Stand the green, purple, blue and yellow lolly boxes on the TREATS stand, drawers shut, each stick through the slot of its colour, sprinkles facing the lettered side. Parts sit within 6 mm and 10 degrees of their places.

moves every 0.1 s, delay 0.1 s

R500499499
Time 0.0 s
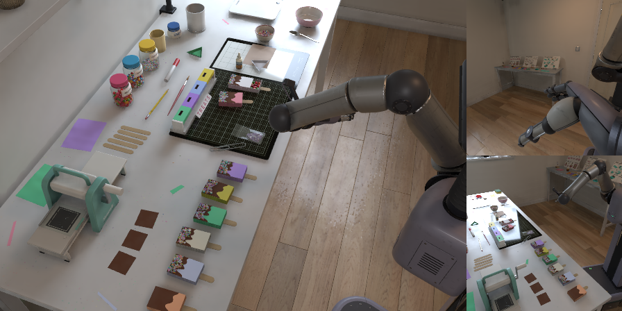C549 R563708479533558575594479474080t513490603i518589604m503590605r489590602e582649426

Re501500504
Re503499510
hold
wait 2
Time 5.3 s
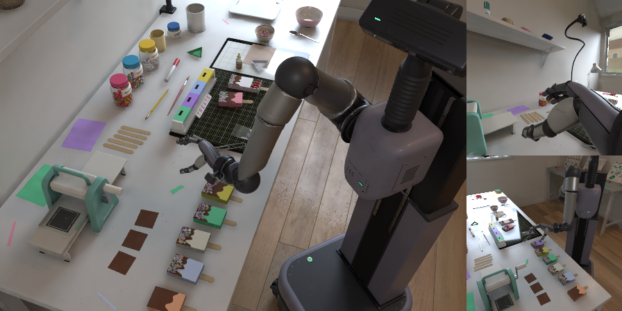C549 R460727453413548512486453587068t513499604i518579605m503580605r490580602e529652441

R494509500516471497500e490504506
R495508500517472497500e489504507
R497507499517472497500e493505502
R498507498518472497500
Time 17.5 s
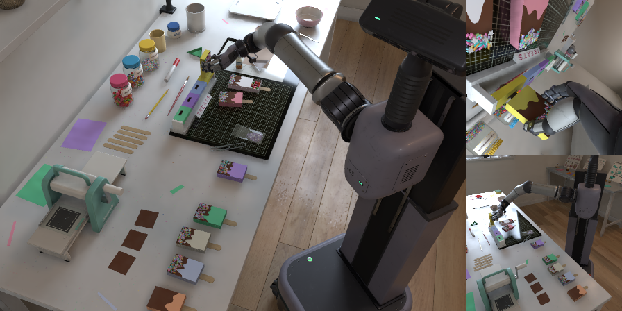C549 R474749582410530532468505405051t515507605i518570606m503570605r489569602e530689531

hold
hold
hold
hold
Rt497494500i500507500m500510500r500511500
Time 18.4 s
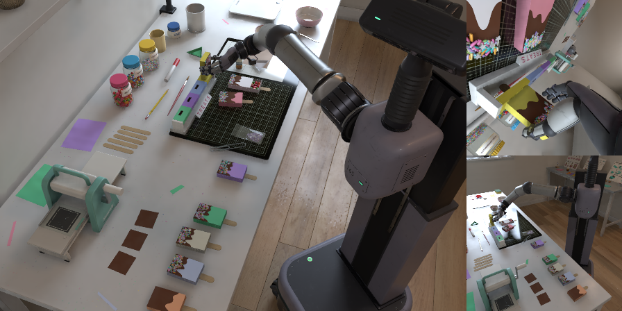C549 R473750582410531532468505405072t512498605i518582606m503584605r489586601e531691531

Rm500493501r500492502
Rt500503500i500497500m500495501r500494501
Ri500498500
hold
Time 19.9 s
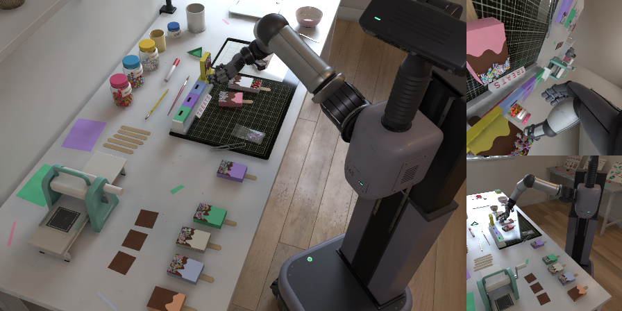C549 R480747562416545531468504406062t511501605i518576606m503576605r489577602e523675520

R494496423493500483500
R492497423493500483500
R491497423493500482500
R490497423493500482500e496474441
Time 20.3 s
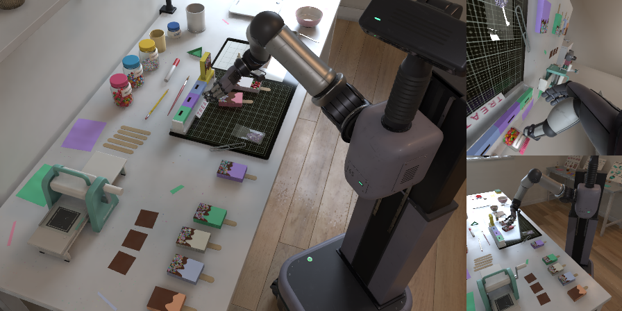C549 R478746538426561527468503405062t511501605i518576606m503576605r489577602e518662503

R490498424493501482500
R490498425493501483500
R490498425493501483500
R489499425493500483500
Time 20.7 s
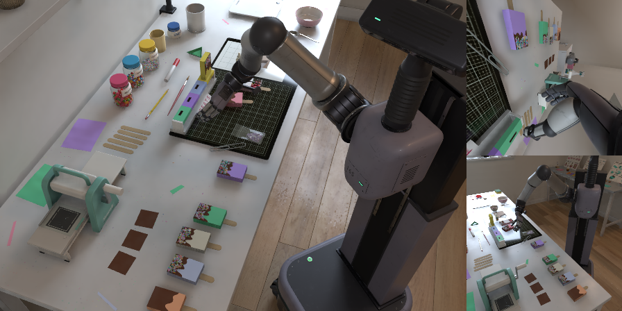C549 R475746515439576523467502406062t511501605i518576606m503576605r489577602e517655484

R489499425493500483500
R489500425494500483500
R488500426494501483500
R488500425494501483500
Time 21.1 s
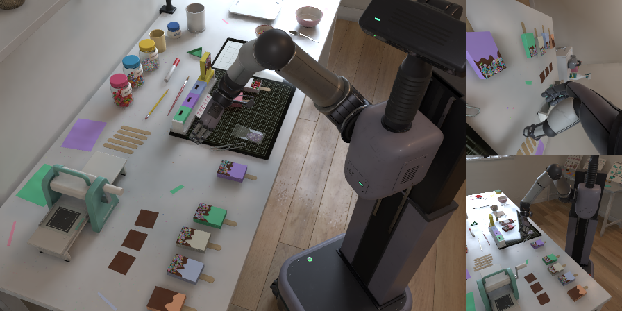C549 R471747491455587517467501406062t511501605i518576606m503576605r489577602e519651466

R487501426493501484500
R487501426493501484500
R488502426493501483500
R487502425493501483500
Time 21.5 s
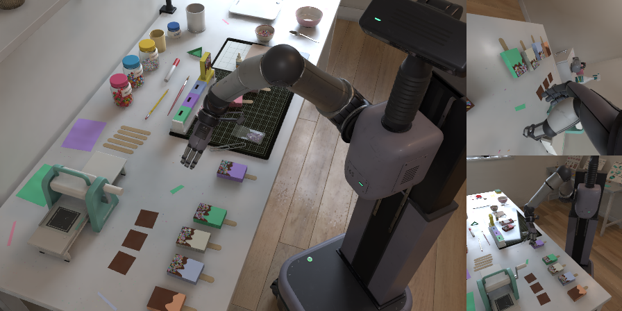C549 R467747468471595511466501406062t511501605i518576606m503576605r489577602e522652452

R487503425493501483500
R487503425493501483500
R487504426493501483500e495515484
R487505426493501484500e492515490
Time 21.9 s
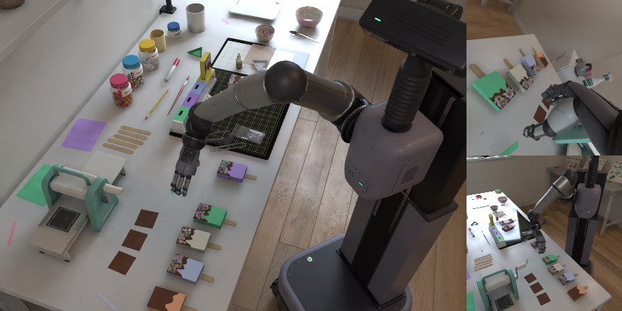C549 R463749445490599504465500406062t511501605i518576606m503576605r489577602e524656443

R487506426493501484500e489519491
R487507427493502484500
R488508428493502484500
R489510431493501484500
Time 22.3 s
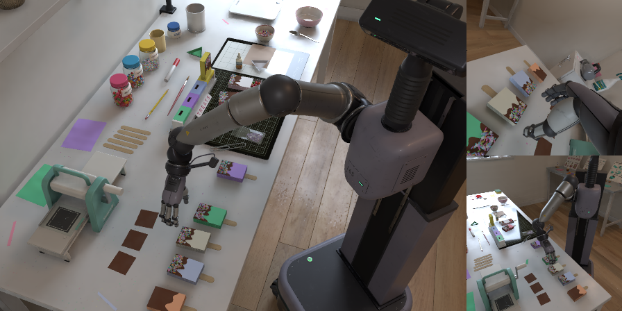C549 R459751421508600497464500407062t511501605i518576606m503576605r489577602e520662439

R492511439494501487500
R494512449495501489500
R497512464
R499511476
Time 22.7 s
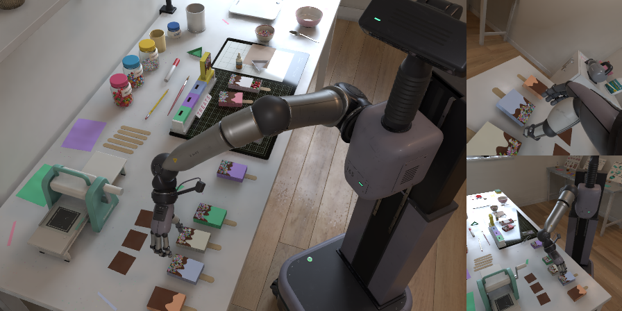C549 R456754402522597491463500407062t511501605i518576606m503576605r489577602e516673435

R501508487
hold
hold
hold
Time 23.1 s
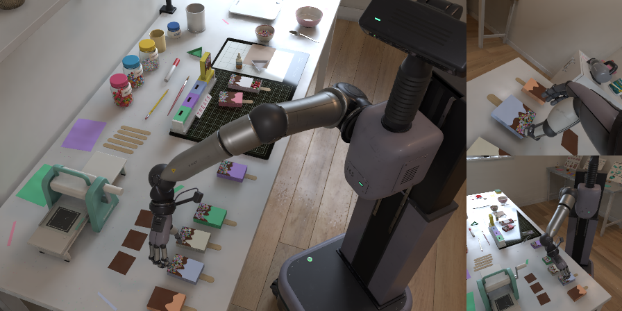C549 R456757398524597490463500407062t511501605i518576606m503576605r489577602e515678434

hold
hold
hold
R502499501
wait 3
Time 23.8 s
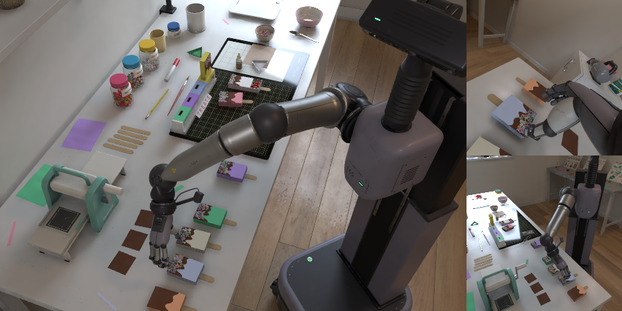C549 R456757398524597490463499407062t511501605i518576606m503576605r489577602e515677434

R501499500
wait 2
R504510499t501498500i500503500m500503500r500503500
R508522498500500499500
R511535496t501498500r500503500
R512541495
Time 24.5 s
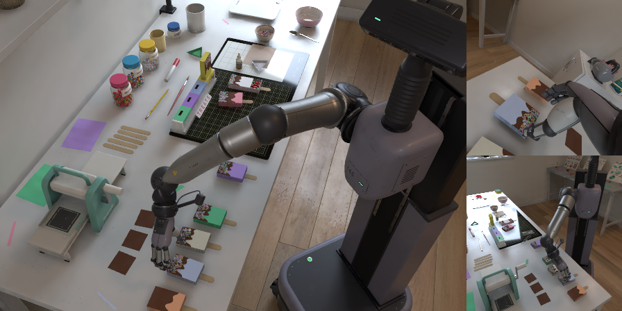C549 R457761398524597490463499407066t512500605i518579606m503579605r489579602e514678434

R511538496
R509530497
R506518498
hold
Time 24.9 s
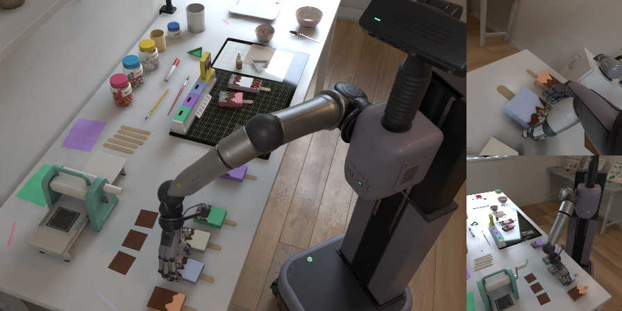C549 R460773396525596490463500407067t512499605i518579606m503579605r489580602e513685433

hold
hold
hold
Rt501506500i500494500m500494500r500493500
Rt502510500i500492500m500491500r500490500
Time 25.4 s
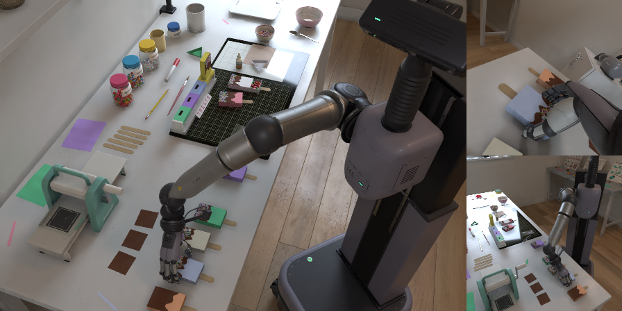C549 R461774396524596490463500407067t512499605i518579606m503579605r489580602e513686433

Ri500493500m500492500
Ri500496500
Rt501506500i500495500m500496500r500497500
Rt500508500i500494499m501494499r500496500
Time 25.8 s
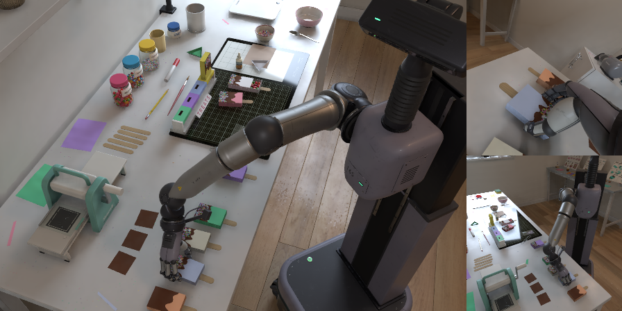C549 R461774396524596490463500407053t514506605i518572606m503572606r489571602e513686433

Rt500511500i500494499m501493499
Rt500513499i500494499m501493498r501496500
Rt500516498i500494499r501498500
Rt500519497
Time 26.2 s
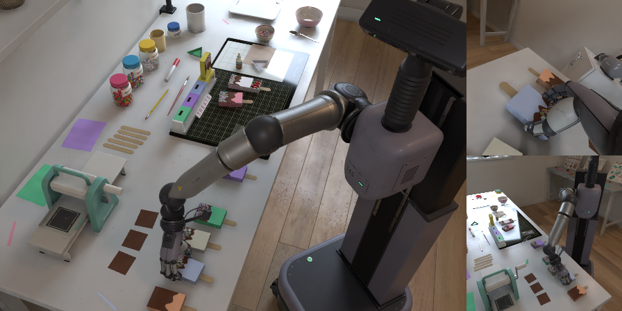C549 R461774396524596490463500407051t515506605i518570605m504569605r490569602e513686433

hold
hold
hold
R502488504
R503477510501500502500e504478503
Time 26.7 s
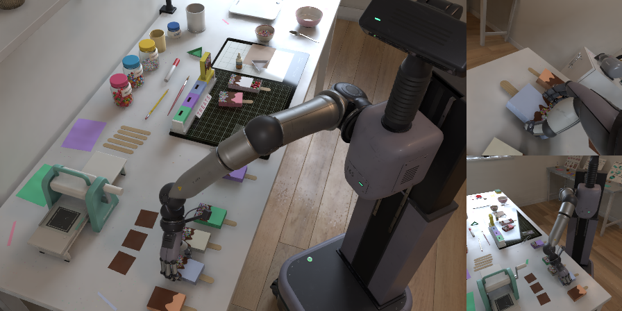C549 R461774396524596490463500407051t515507604i518571605m504570605r490570602e513686433

R505464523503499506500e509458510
R508459536505499511500e515446514
R511458549506499515500
R513462559507499517500
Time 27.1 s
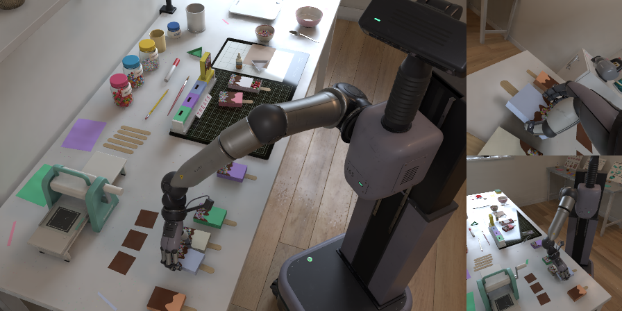C549 R461766402520598492463500407051t515507604i518571605m504570605r490570602e515676435

R514467565507499518500
R514471568508499518500
R513475570508499518500
R512477571508499518500
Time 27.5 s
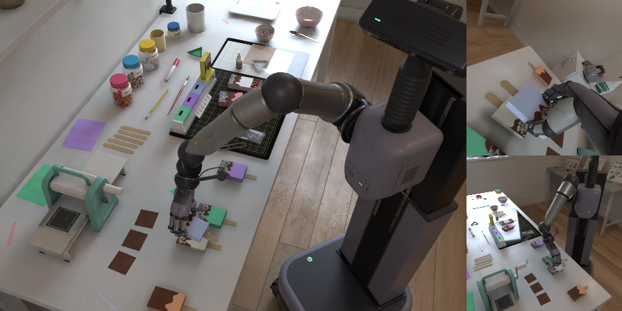C549 R465755421501600499464500407051t515507604i518571605m504570605r490570602e522659440

R512480571508499518500
R512482571508499518500
R512483571508499518500
R511484572508499518500e507485520
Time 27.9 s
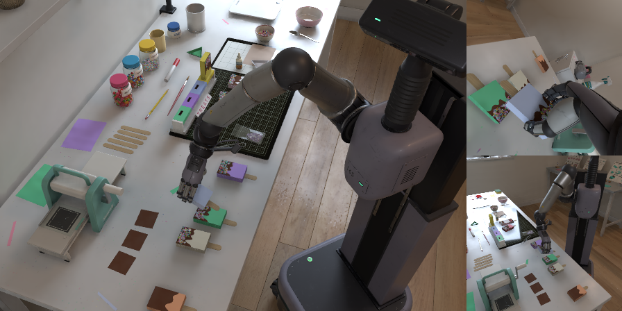C549 R468748444481598507465500406051t515507604i518571605m504570605r490570602e528649448

R511485572507499518500e504489521
R510487572507499519500
R509488572508499519500
R509488572508499519500
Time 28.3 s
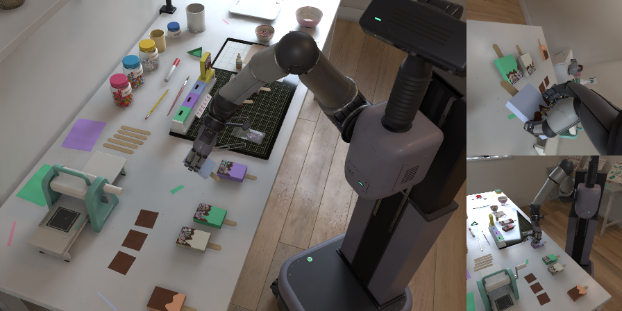C549 R471743467462591514466500406051t515507604i518571605m504570605r490570602e530645455

R508489573508499518500
R508489573508499518500
R507490573508499518500
R506491573508500519500
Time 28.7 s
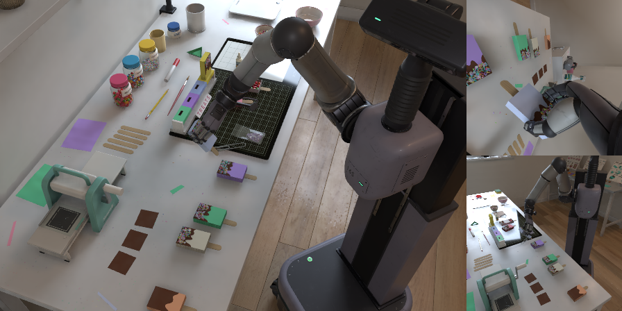C549 R473739490444580521467501406051t515507604i518571605m504570605r490570602e528644467

R506492573508500519500
R505492573508500519500
R503493573508499518500
R502494573508499518500
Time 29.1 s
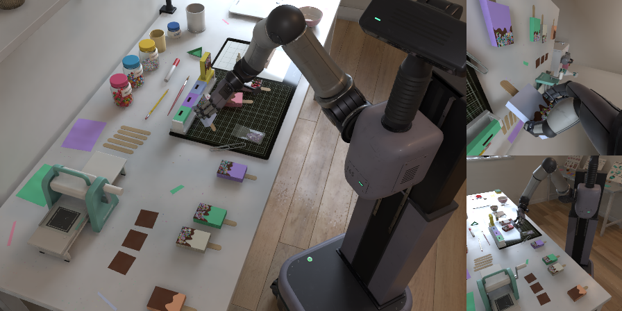C549 R474736513429565526467502406051t515507604i518571605m504570605r490570602e526646483

R501495574508499518500e495525553
R499495574507500519500e496530552
R496496573507500519500e492537547
R493497571507500518500e495540546
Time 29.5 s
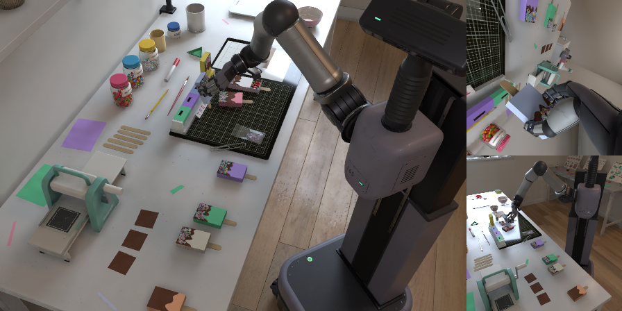C549 R474734537417548530468503405051t515507604i518571605m504570605r490570602e525653500

R490499565507500516500
R488501556506500514500
R488505541
R488509528
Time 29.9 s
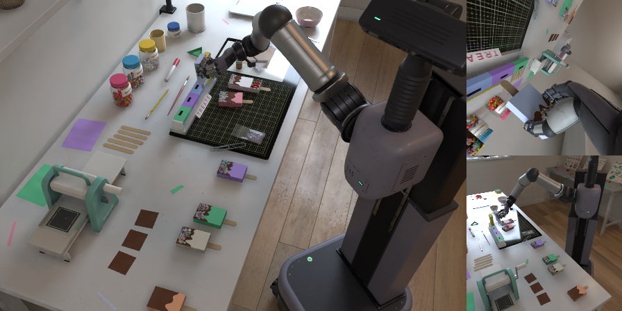C549 R471733558410530532468504405051t515507604i518571605m504570605r490570602e524665514

R491511514501500502500
R495510506
R498508501
R500505500
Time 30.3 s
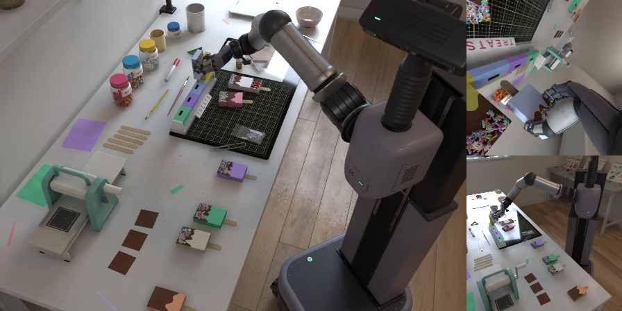C549 R468736566409526532468504405051t515507604i518571605m504570605r490570602e525672520

hold
hold
hold
hold
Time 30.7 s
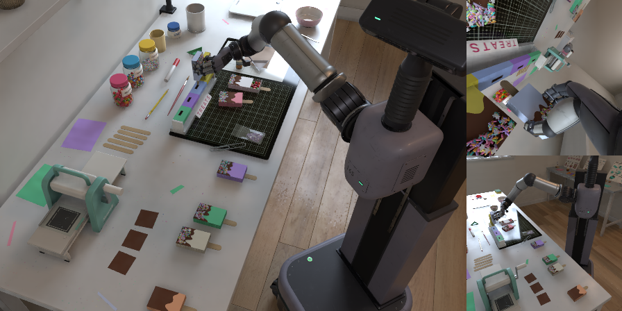C549 R468738566409526532468504405051t515507604i518571605m504570605r490570602e525673520

hold
hold
R500499498
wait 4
R497501499
R495502499
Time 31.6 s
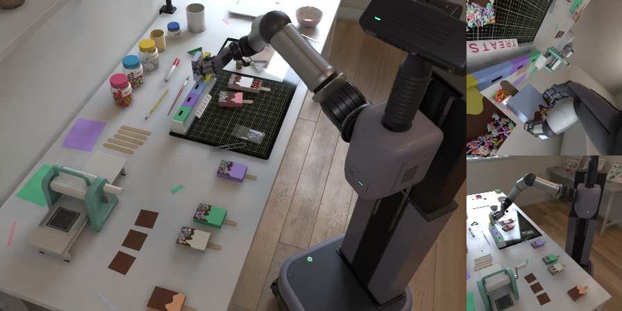C549 R468738566409526532468504405051t515507604i518571605m504570605r490570602e525673520

R495504500
R497505500
R499507499
R500509499
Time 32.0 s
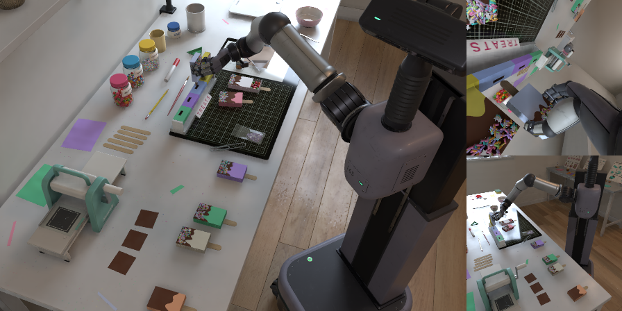C549 R466739566409526532468504405051t515507604i518571605m504570605r490570602e525674521

R501514498501500501500
R502519498502500503500
R503522498
R503523498502500503500
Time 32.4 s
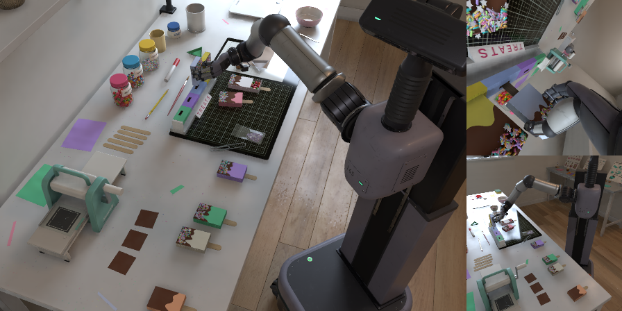C549 R466744566409524533468505405051t515507604i518571605m504570605r490570602e525676522

R502519498501500502500
R501515498
hold
hold
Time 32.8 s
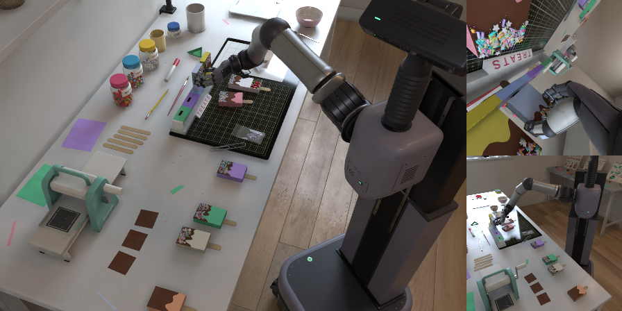C549 R467750565408522533467505406051t515507604i518571605m504570605r490570602e526681525

hold
hold
Rt497496500i500506500m500506500r500507500
Rt497492500i500511500m500511500r500513499
Rt497490500i500512499m500514499r500516498
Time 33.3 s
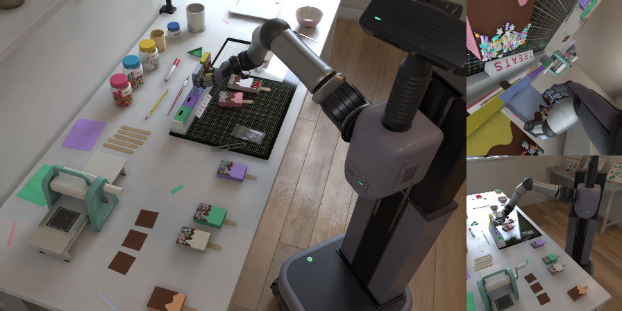C549 R467751565408521533468505406052t514507604i518572605m504571605r490572602e526682525

Rt499494500i500505500m500506500r500504500
Rt499500500i500497500m500498500r500496501
Rt500503500i500495501m500494501r500493501
Rt500504500i500496500
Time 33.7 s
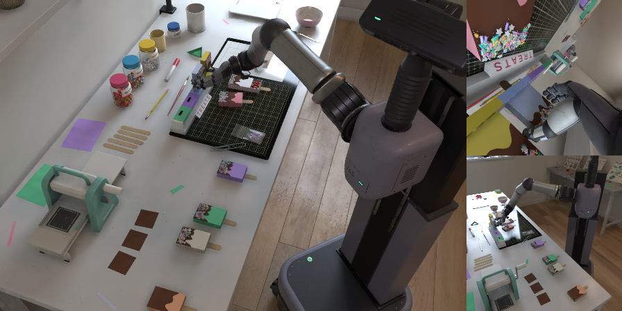C549 R467751565408522533468505406070t512499604i518581605m504582605r490581602e526682525

Rt500504500i500498500
Ri500499500
hold
hold
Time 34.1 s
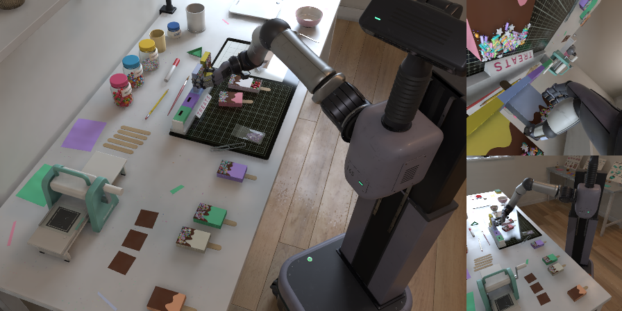C549 R467751565408522533468505406061t512503604i518577605m504577605r490577602e526682525

R511497496
R520494491500500499500
R527491483498500493500e497477487
R527488474495501486500e493468478
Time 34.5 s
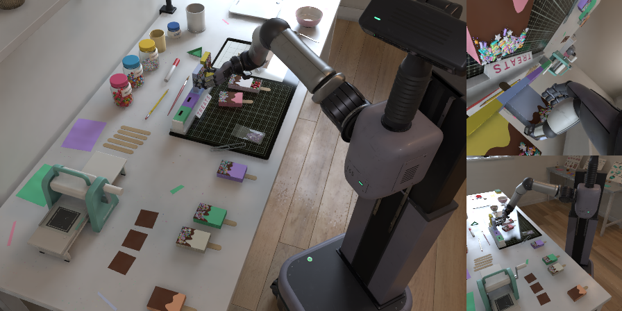C549 R469750564408522533468505406061t512504604i518577605m504577605r490577602e526681525

R523488466493501480500
R519489461492501477500
R515491457492500476500
R513493456492500475500
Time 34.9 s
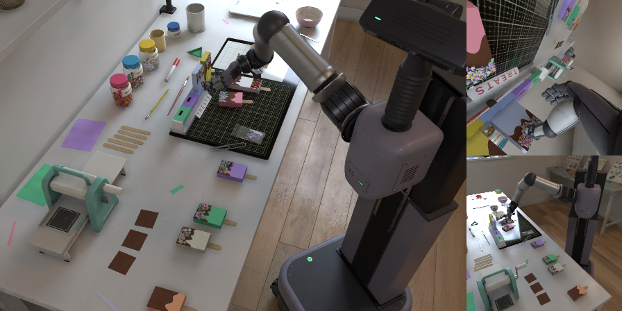C549 R477747555414539532467505406060t512504604i518577605m504577605r490577602e523670516

R510494454491500475500
R509496454491500475500
R507496454491500475500
R507497454491500475500
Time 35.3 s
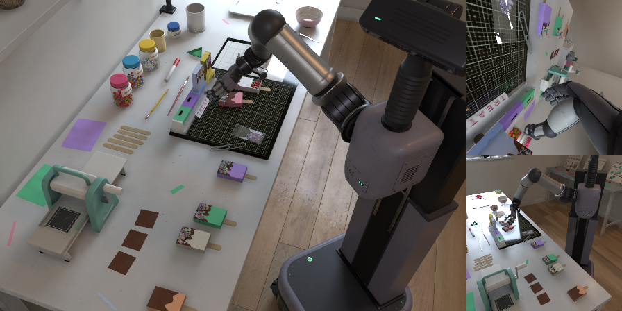C549 R481746541428563527468504405060t512504604i518577605m504577605r490577602e518661502

R505498454491500475500e494488457
R505499454492500476500
R504499454492500476500
R504500454492500476500
